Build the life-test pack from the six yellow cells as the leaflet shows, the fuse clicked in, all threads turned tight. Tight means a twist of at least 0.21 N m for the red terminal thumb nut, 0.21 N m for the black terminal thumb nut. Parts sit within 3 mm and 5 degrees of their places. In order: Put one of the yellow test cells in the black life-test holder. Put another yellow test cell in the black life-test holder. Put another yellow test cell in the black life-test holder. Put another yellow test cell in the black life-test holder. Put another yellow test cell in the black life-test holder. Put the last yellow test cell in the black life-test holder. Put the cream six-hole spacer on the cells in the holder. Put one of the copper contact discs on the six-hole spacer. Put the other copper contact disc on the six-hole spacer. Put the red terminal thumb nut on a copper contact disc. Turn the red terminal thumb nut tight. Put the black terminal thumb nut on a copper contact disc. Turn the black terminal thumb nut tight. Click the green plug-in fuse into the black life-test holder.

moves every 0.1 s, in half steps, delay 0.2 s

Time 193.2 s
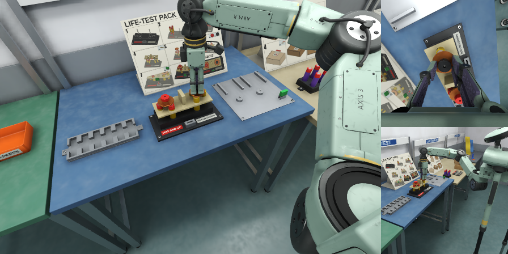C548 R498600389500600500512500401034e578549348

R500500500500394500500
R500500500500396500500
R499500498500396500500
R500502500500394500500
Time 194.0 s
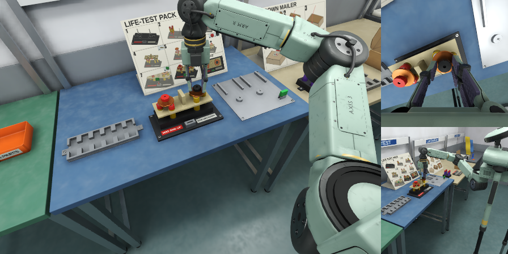C548 R498600389500600500599500512034e578560353

R500500500500394500500
R500500500498396501500e501494497
R500500500498394501500
R500498500500396500500
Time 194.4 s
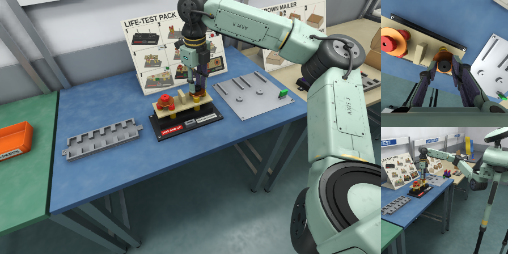C548 R498600389500600500561500579034e577562353

R500500500500396500500e500500500
R500502500500394500500e502486495
R500500500500396500500
R500500500498396501500
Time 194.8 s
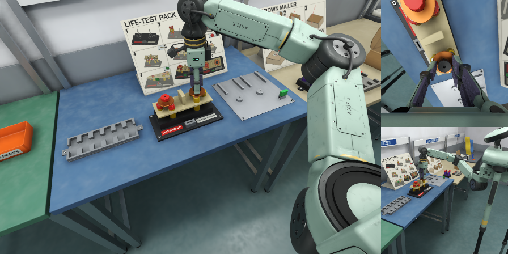C548 R498600389500600500488500599034e577562353

R500500500498394501500e501492497
R500500500500394500500
R500498500501396502500
R500500500500396500500e502500499
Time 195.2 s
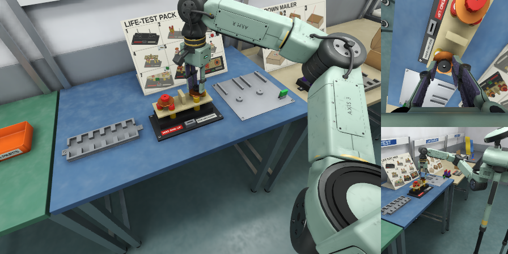C548 R498600389500600499428500569034e578561353

R500502500500396500500e501490497
R500498500500394500500
R500500500500394500500
R500502500500418500500e500502500
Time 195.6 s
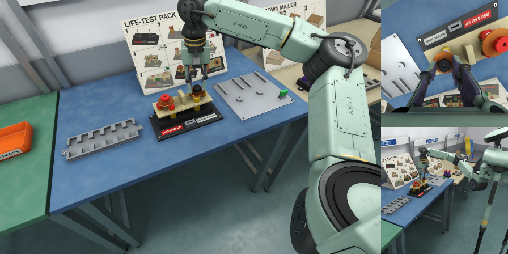C548 R498600389500600500401500489034e578561353

R500500500500462500500
hold
hold
R500502500500500500486
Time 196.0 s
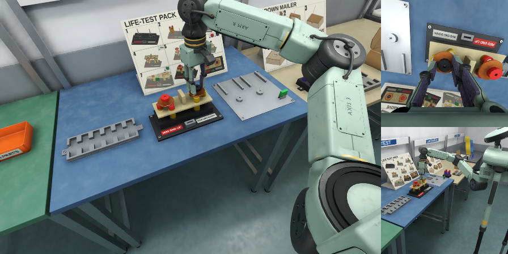C548 R498600389500600500417500444034e578562353

hold
R500502500
hold
hold
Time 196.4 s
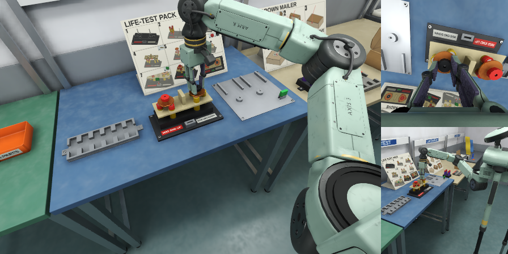C548 R498600389500600500417500444028e578562353

hold
R500502500500500500490
hold
R500502500500526500500
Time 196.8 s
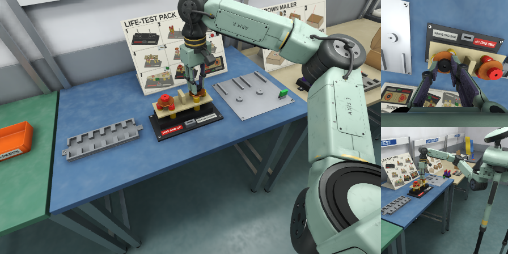C548 R498600389500600500417500444027e578562353

R500502500500570500500
R500502500500600500500
R500502500500612500500
R500502500500612500500
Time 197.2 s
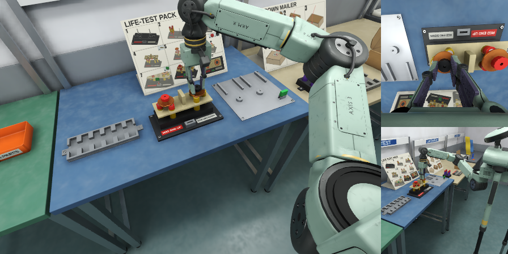C548 R498600389500600500403500475027e578561353

R500500500500610500500
R500500500500610500500e500466487
R500500500500612500500
R500500500500610500500e499494498
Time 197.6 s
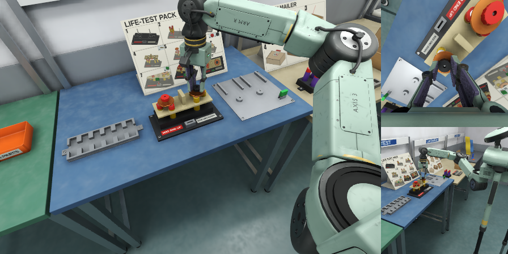C548 R498600389500600500411500545027e578556351

R500500500500610500500
R500500500499614498500e496502502
R500500500499612498500e496502502
R500500500500614500500
